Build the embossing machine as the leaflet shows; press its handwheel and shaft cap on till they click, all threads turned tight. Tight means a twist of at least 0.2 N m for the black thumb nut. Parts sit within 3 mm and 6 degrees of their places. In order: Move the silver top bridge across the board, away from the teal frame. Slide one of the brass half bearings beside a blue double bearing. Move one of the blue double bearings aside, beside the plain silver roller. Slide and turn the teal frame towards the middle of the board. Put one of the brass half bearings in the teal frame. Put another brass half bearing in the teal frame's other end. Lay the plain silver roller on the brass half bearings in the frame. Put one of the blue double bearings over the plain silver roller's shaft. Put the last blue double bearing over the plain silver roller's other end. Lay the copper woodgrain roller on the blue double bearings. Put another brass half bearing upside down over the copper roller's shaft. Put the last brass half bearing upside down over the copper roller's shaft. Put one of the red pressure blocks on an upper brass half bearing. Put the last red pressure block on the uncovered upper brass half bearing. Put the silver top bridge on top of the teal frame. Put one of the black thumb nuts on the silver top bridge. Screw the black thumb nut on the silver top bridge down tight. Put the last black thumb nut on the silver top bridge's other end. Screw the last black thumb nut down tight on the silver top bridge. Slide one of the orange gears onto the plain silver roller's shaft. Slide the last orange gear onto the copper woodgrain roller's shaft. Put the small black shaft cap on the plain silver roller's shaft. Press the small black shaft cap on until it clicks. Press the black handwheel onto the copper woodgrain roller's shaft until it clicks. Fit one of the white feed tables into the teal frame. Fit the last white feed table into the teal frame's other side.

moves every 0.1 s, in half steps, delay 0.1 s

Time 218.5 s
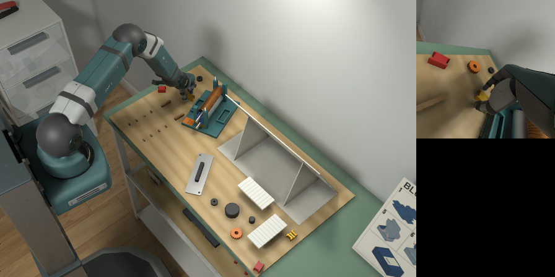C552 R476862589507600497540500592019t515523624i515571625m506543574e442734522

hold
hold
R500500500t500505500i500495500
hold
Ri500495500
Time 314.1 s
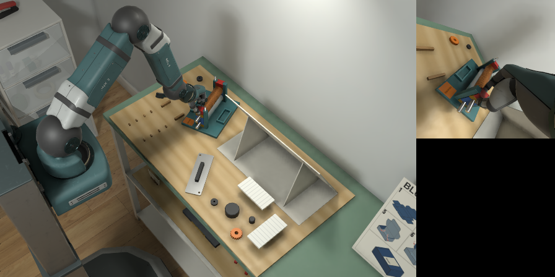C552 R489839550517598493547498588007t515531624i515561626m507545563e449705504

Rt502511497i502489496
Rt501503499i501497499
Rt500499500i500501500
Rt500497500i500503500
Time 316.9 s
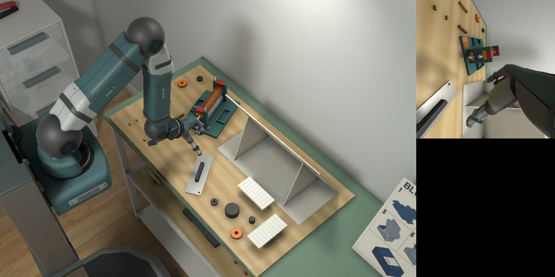C552 R491840511560579486526497597066t515492624i515601625m506544574e461709494

R468554440494498489500
R476542453494500491500
R487524472
hold
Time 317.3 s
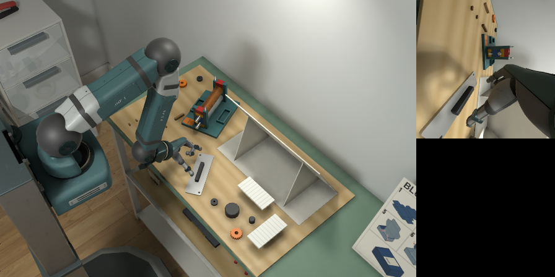C552 R484851499566573484525500597066t515492624i515601625m506544574e469726495

R500500498
hold
hold
hold
R506514499
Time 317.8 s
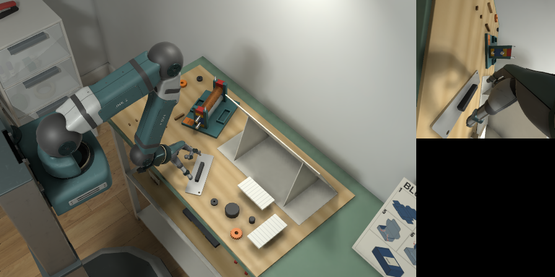C552 R483852497566573483525500597066t515492624i515601625m506544574e470728495

R512528496500502498500
R515536495
R515536495500502498500
R512530496500502500500
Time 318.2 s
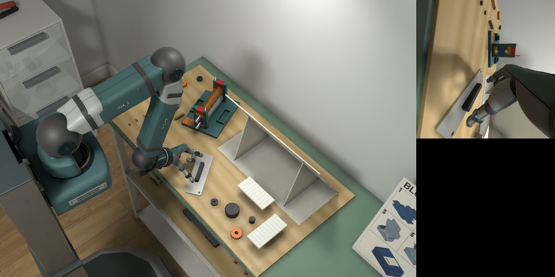C552 R485857497567572482526500597066t515492624i515601625m506544574e472733494

R508524497500502500500
R506514499
hold
hold
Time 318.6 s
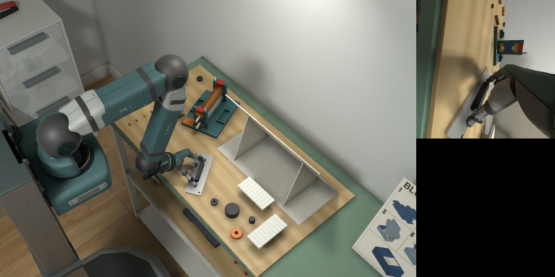C552 R487862496567572481527500596066t515492624i515601625m506544574e473738493

Rt500505500i500494500
hold
Rt500504500i500495500
Rt500504500i500495500
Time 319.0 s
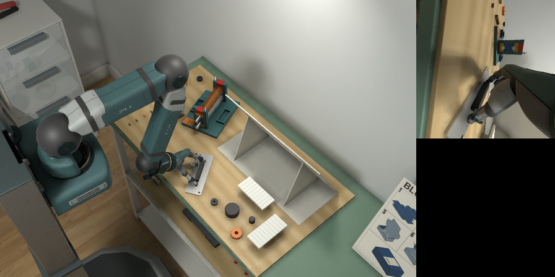C552 R488862496567572481527500596057t515497624i515595625m506544574e473738493

Rt500505500i500494500
Ri500499500
Rt500499500i500499500
Rt500504501i501494501m500500499
Rt500506501i501491501m500500497
Rt500507501
Rm500500497
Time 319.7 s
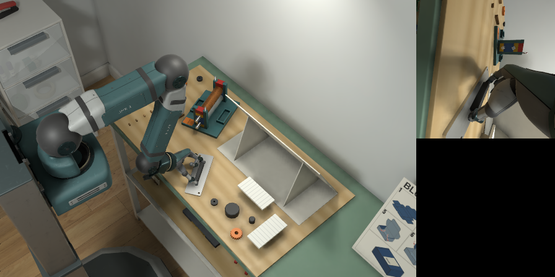C552 R488862496567572481527500596053t515500625i515591625m506544573e473738494

Rm500500497
Rm500500497
R500500500500502502500i500494500m500500497
R502498500504508512500
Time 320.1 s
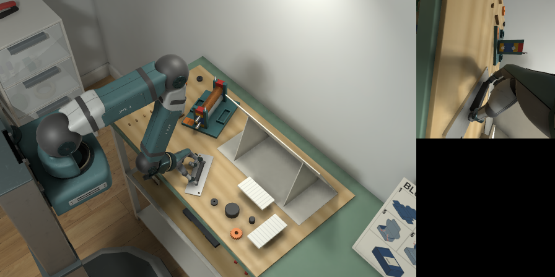C552 R487862496567572481527500596053t515500625i515591626m506544569e473738494

R504496499508516521500m500500497
R506496497508520525500
R508496497508522525500
R508496497510522525500
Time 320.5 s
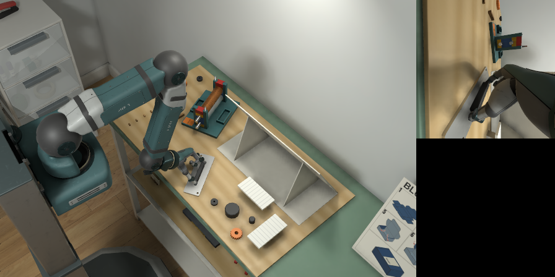C552 R488862496556580479536500593053t515500625i515591625m506544566e473732492

R506496497512524522500
R506498497512524522500
R508498497512526520500
R507498495512526520500t502506501m500501499
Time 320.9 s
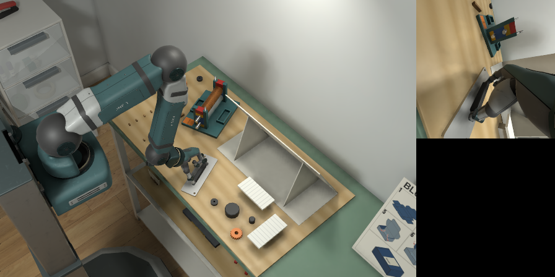C552 R488862496538590478551500586053t514500625i515591625m506544565e473726489

R505498495513526518500
R505498495513528516500
R507498495515528516500
R507498493514528514500
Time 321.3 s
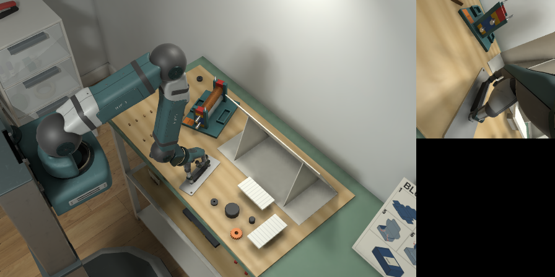C552 R489861495521596481566500575053t515500625i516591625m506545564e473723487

R507498493514526512500
R503500495508518509500
R502500498
hold
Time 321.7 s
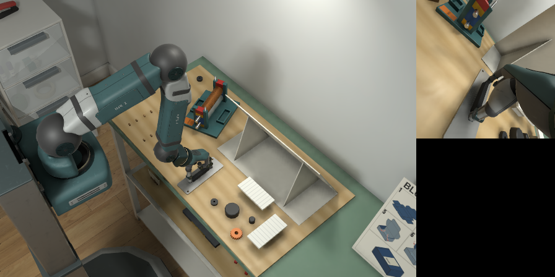C552 R489861494510599487578500562053t515500625i516591625m506545564e473721485

hold
Rt501515500i500485500m500499501
R500500500500500500500t502527499i501474499
Rt502535497i502466496m501500500
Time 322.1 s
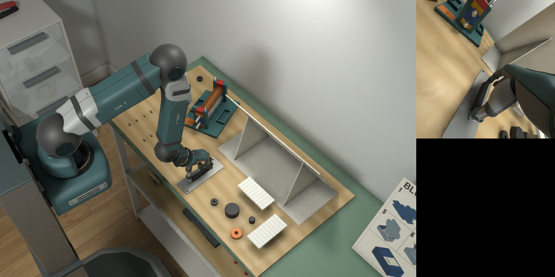C552 R489861494510599487579500562052t516500625i515591625m506545565e473721485

Ri503465496m500501499
Rt501534497i503465496m500501498
hold
R500498500
R500486500
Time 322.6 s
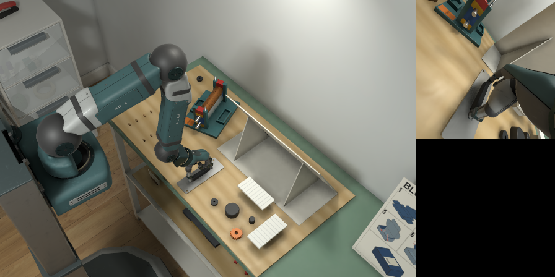C552 R489861494510599487579500562051t517502625i514590625m506545563e473721485

R500472500t500535497
R501456504
R500444512500498500500t499534497i504465496
R502432524500494500500
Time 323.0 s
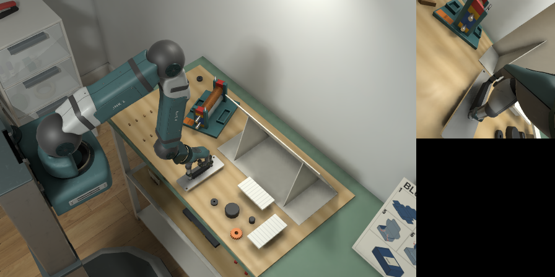C552 R489856495510599487579500562051t517502625i514590625m506545563e471716484

R504424536500492500500
R506418546500490500500
R505414554500488500500
R508412560500488500500
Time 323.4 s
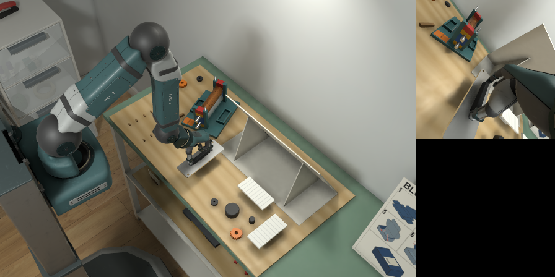C552 R490841501510599488575500566051t516502625i516590625m506545563e462700484

R506416562500488500500
R508428570500488500500
R509444578500488502500
R511464587500486502500
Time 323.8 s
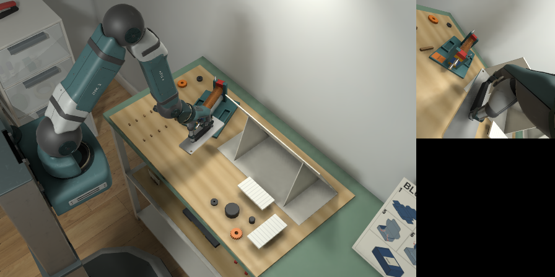C552 R492824514511599489569500573051t516502625i516590625m506545563e448687482

R510480598502484500500
R509492604502484500500
R510500606502486500500
R511508606502486502500
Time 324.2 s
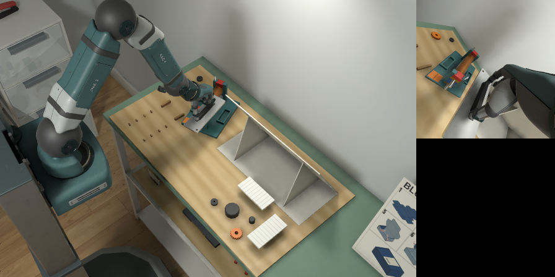C552 R495819534512599490561500580051t515502625i516590625m506545563e445687488

R511514604500488500500
R511520600502488500500
R509524590502490500500
R506524570
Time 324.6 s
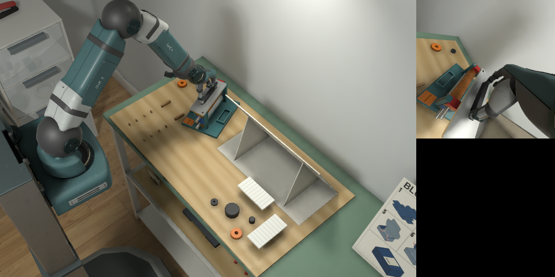C552 R498822555512599492553501585051t515502625i516590625m506545563e446696497

R502520550502496500500
R501516528
R500510512
R499506504500500500500
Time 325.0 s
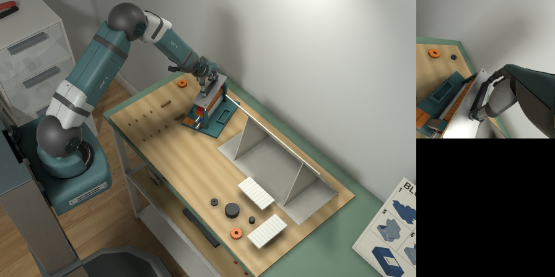C552 R499827566512599493550500587051t515502625i516590625m506545563e447703503

hold
hold
hold
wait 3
R502498498504504499500
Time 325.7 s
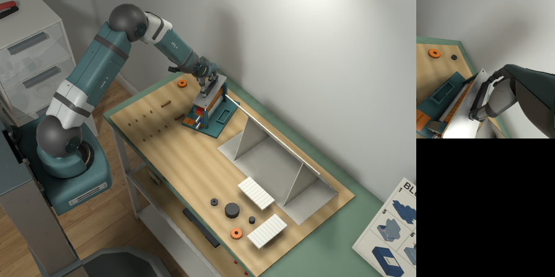C552 R499828567512599493550500587051t515502625i516590625m506545563e448704504

R503500495506506501500
R503502495
R502504498
R500502500500500500500
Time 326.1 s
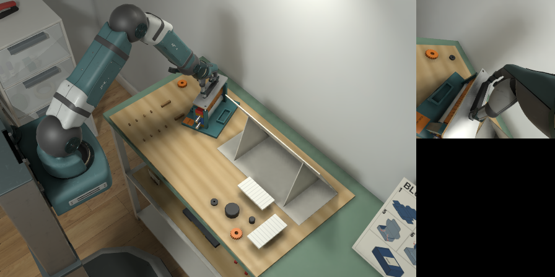C552 R499828567512599495552498585051t515502625i516590625m506545563e448704504

R500500498
R500500498
R500500500
R500502502
